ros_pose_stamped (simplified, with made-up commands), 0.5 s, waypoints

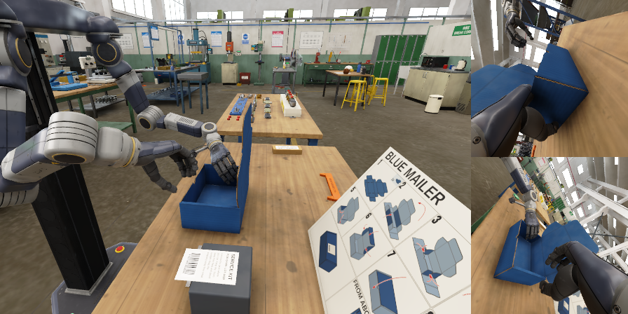R 492 -259 985, 41 19 -89, 32 89 33, 35, tips 15 22 124, 21 72 125, 5 72 125, -13 72 122, -27 74 109. L 573 23 832, 59 -31 -75, 1 93 -38, 23, tips 15 -27 124, 21 -65 125, 4 -65 125, -13 -66 121, -27 -68 109. Base. Camera 681 -725 1262, -11 91 -41, 99 11 0
right_pose: {position: {x: 0.4919, y: -0.2586, z: 0.9846}, orientation: {x: 0.193, y: 0.953, z: 0.137, w: 0.189}}
right_gripper: {position: 0.0349}
right_thumb: {thumb_x: 0.0148, thumb_y: 0.0220, thumb_z: 0.1238}
right_index: {index_x: 0.0212, index_y: 0.0715, index_z: 0.1255}
right_middle: {middle_x: 0.0045, middle_y: 0.0722, middle_z: 0.1253}
right_ring: {ring_x: -0.0126, ring_y: 0.0724, ring_z: 0.1217}
right_little: {little_x: -0.0273, little_y: 0.0744, little_z: 0.1095}
left_pose: {position: {x: 0.5729, y: 0.0229, z: 0.8317}, orientation: {x: -0.054, y: 0.933, z: -0.186, w: 0.303}}
left_gripper: {position: 0.0233}
left_thumb: {thumb_x: 0.0149, thumb_y: -0.0271, thumb_z: 0.1243}
left_index: {index_x: 0.0213, index_y: -0.0655, index_z: 0.1252}
left_middle: {middle_x: 0.0042, middle_y: -0.0653, middle_z: 0.1252}
left_ring: {ring_x: -0.0126, ring_y: -0.0658, ring_z: 0.1213}
left_little: {little_x: -0.0270, little_y: -0.0682, little_z: 0.1091}
base: {forward: 0.0000, left: 0.0000, turn_left: 0.000}

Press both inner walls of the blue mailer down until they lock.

right_pose: {position: {x: 0.4956, y: -0.2580, z: 0.9828}, orientation: {x: 0.193, y: 0.954, z: 0.137, w: 0.187}}
right_gripper: {position: 0.0346}
right_thumb: {thumb_x: 0.0149, thumb_y: 0.0219, thumb_z: 0.1238}
right_middle: {middle_x: 0.0046, middle_y: 0.0731, middle_z: 0.1253}
right_ring: {ring_x: -0.0125, ring_y: 0.0731, ring_z: 0.1217}
right_little: {little_x: -0.0273, little_y: 0.0742, little_z: 0.1095}
left_pose: {position: {x: 0.5731, y: 0.0226, z: 0.8372}, orientation: {x: -0.011, y: 0.943, z: -0.091, w: 0.320}}
left_gripper: {position: 0.0214}
left_thumb: {thumb_x: 0.0149, thumb_y: -0.0291, thumb_z: 0.1243}
left_index: {index_x: 0.0220, index_y: -0.0648, index_z: 0.1251}
left_middle: {middle_x: 0.0042, middle_y: -0.0650, middle_z: 0.1252}
left_ring: {ring_x: -0.0126, ring_y: -0.0659, ring_z: 0.1214}
left_little: {little_x: -0.0270, little_y: -0.0688, little_z: 0.1091}
